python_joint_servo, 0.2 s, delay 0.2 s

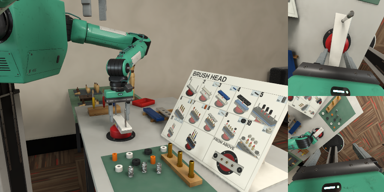R joints 98 38 -59 123 -63 115 -87, 396 -153 453, 0 0 -100, 0 -100 0, 110. L joints 77 31 -105 124 68 -79 36, 391 76 69, 0 0 -100, -87 -49 0, 56. Torso joints 684. Base. Camera 632 -796 381, -15 96 -24, 99 15 -1
right.servo_j([1.709, 0.667, -1.034, 2.153, -1.104, 2.010, -1.520])
right.gripper.move(0.110)
left.servo_j([1.346, 0.535, -1.838, 2.166, 1.189, -1.373, 0.633])
left.gripper.move(0.056)
torso.move(0.684)
base.move(0.000, 0.000, 0.000)

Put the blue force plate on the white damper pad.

right.servo_j([1.709, 0.666, -1.035, 2.152, -1.104, 2.010, -1.520])
left.servo_j([1.403, 0.603, -1.792, 2.133, 1.280, -1.381, 0.510])
